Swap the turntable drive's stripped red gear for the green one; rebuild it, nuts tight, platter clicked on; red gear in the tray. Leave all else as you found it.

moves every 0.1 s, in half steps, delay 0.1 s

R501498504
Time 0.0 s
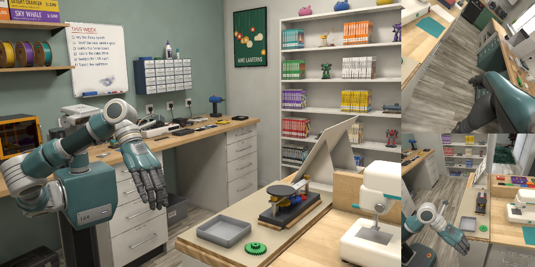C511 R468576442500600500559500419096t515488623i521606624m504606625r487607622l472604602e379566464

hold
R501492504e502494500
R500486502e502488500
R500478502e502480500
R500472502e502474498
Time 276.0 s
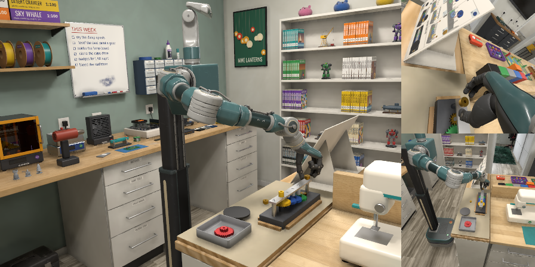C511 R599604551499600500592501539033t515523624i524571625m506571625r490540566l479539559e504531513

R501498504502436500500e515548518
R501498506502426500500e523570531
R499500504502414500500
R498500502500404500500
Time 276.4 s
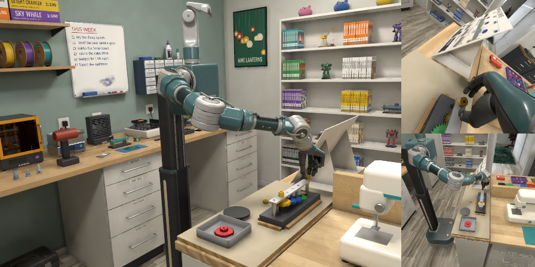C511 R599604551500600500562500579033t515523624i524571625m506571625r490540566l479539559e509542519

R501498504500398498500
R501498504500394498500
R499500504500394500500
R499498504500394500500e605468605
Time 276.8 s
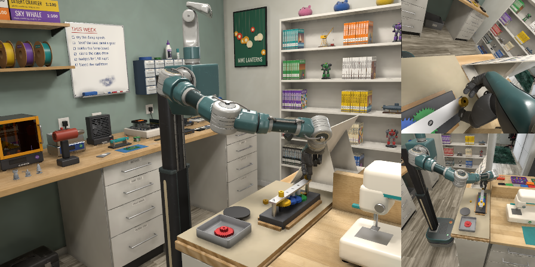C511 R599605550500600501491499600033t515523624i524571625m506571625r490540566l479539559e528541533

R498498502498394498500
R500500500496410499500t500506500i500494500m500495500
R496508503496438501500t500511500i500489500m500489500e570494637
R492504501496466501500t500511500i500489500m500489500e548498614
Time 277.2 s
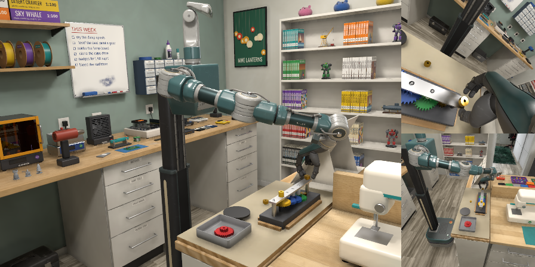C511 R600606551500600502430499571027t515526624i524568625m506568625r490540566l479539559e546537558

R490500502496486501500t500503499i500499499m500499499e522500563
Rt501508497i499498498m500500498r500500497l500500498e505500517
Rt502515494i499495497m500498497l501500497
R496498499498508500500t501508497i499498499m500499499r500500497e493500481
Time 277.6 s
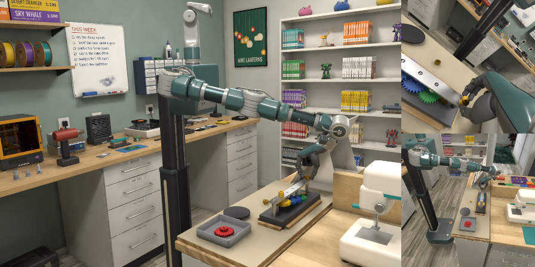C511 R599606551500600501423499564016t514532624i523563625m506562624r490540564l479539558e549537566

R498500500498522500500t502508498i499496499m500499500r500500497l501501497e477504441
R496500501498544500500t502509498i499494499m500498500r500500497
R492498501498566500500i499493498r500500497l500500498e431510371
R494498501500582500500t502510497i499492498m500497499r500500497l500500498e421512383
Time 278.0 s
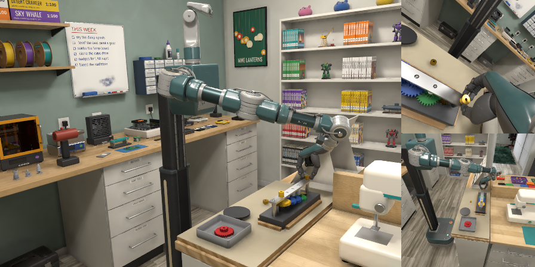C511 R600606551500600500440500580014t514534623i523564625m506561623r490540561l479540555e540539547

R494500501500594500500t504513495i499492497m500496498l500500498
R496500503500602498500t505514495r500501497l500501498
R496498503500606498500t505517494i498489497m500494498l500501498e400518414
R497498505500606500500
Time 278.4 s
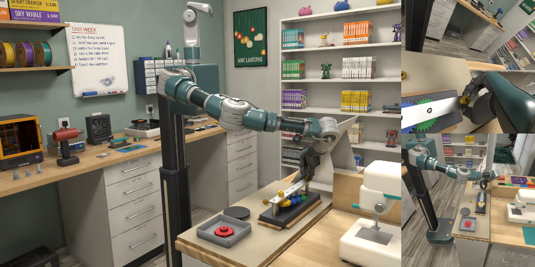C511 R599606550500600499505501600013t513534623i524563624m506561623r490541558l479540552e520543526

R497500505500602500500r499501499l500501499e418496444
R499500504500596500500m500494498
R499500504498584500500
R499500506498574498500t506518494i499488497r500502499
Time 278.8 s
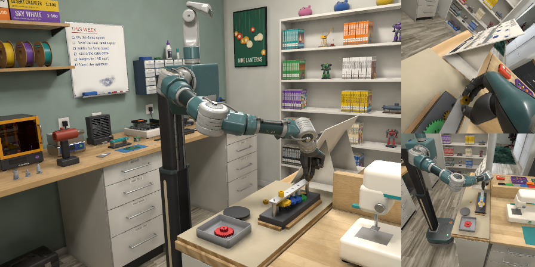C511 R599606550499600500570500571012t513534623i523563625m506560623r490542556l478541551e505540516

R501500506498566498500e483466482
R501502506498564500500
R501502506498564500500
R501502506498564500500
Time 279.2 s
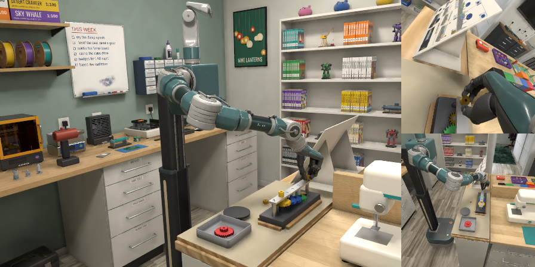C511 R599606550499600500596501530011t513534623i525562625m506559623r490543556l478541551e502535513

R501502506498568500500
R501502506498580500500
R503502506498594500500e531540528
R505500505496604501500
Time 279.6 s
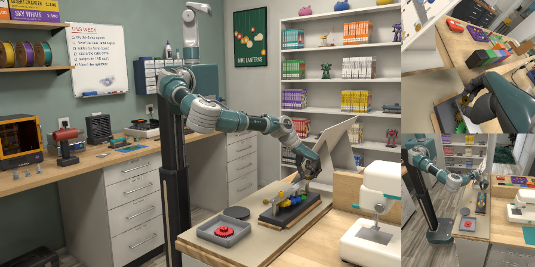C511 R598606550499600501597501476011t513534623i525562625m506558623r490543556l478541551e505542516

R505500505496606501500t507519494i497489496
R505500503496606501500e570534558
R505500503496606501500
R507500503496608501500t508520493
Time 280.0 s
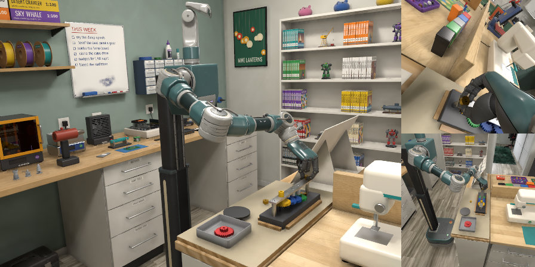C511 R598606551500600502552501415012t513533624i524561625m506558623r490543556l478541551e517550527

R507500503496602501500t507515495i499492497m500497499e567524577
R505500503496578503500t502505499i500498500m500499500
R504500501496552503500t500499500i500501500m500501500e534498537
R504500501498526500500i500501500
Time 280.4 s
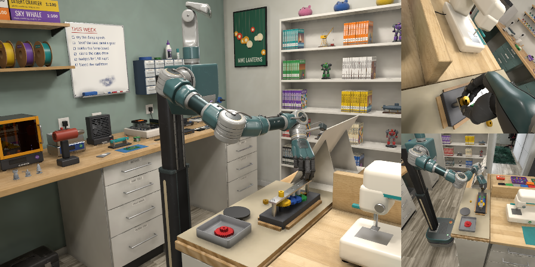C511 R598606551500600501491501400013t512532624i524561625m506559624r490543556l478541551e527553539

Rt502498500i500502500m500502500
R502498502t502498500i500503500m500503500
Rt502495500i500506500m500507500r500499501l500499501
Rt503493500i500507500m501511501r500499502l501498503
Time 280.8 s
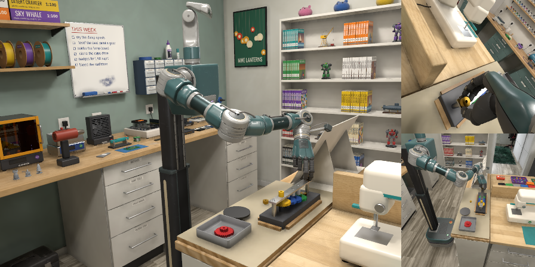C511 R599606551500600500483501401020t512528624i524564625m506562623r490543556l478541551e528553540

Rm501508501r500498506l501498505
Rt502497500m500504501r500499504l500499503
R498496502500492500500r500499507l500500502
R500488502500478500500t500501500m500500501r500499505l500500502
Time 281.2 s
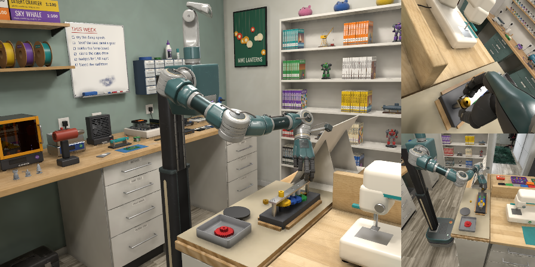C511 R599606551500600500484500401033t515523624i524570625m506570624r490541561l478539555e528553539

R500488502500452500500
R500492502500420500500e461474443
R498498500500402500500r500500501l500500502e445468432
R498500500500396500500
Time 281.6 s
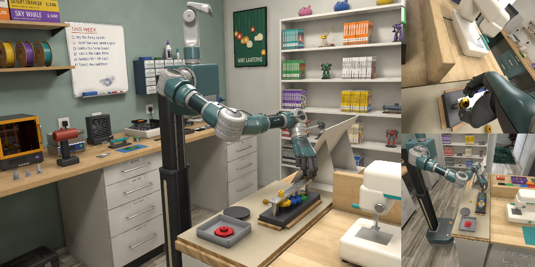C511 R599604551500600500528500404032t515523624i524570625m506570625r490540565l478539557e520548529

R498500502502394500500e434468438
R498500502502394500500l501500501
R499500504502394500500e440464453
R501500504502392500500
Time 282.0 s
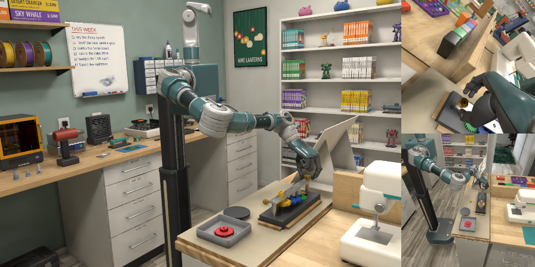C511 R599605551499600500587501451032t515523624i524570625m506570625r490540566l479539559e507541517

R500498502502402500500e473446472
R500498500504422497500
R502496502504434497500
R502498502502438500500
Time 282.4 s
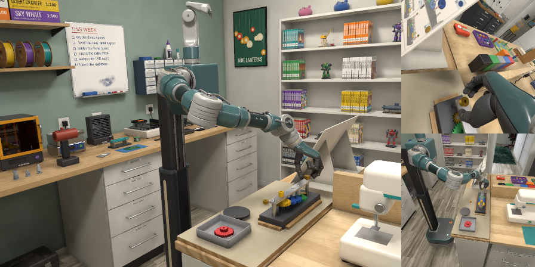C511 R599605551499600500599501515032t515523624i524570625m506570625r490540566l479539559e503532513

R502498502500438500500
R500498502500438498500
R499498504502436498500e508540513
R499498504502428500500e518568527
